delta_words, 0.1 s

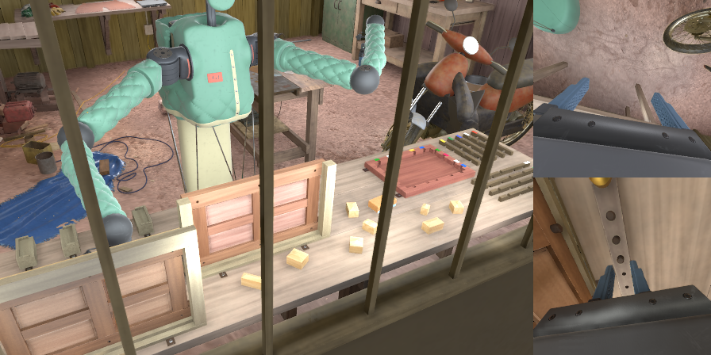R -404 963 930, -1 100 -3, -46 2 89, 28. L 517 754 2230, 0 100 0, 86 0 51, 110. Base. Camera 1038, 0 54 84, 100 0 0

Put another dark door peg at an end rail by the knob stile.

R left 4 down 2 near 5 tipaway 1 cw 2 L right 0 B500500500
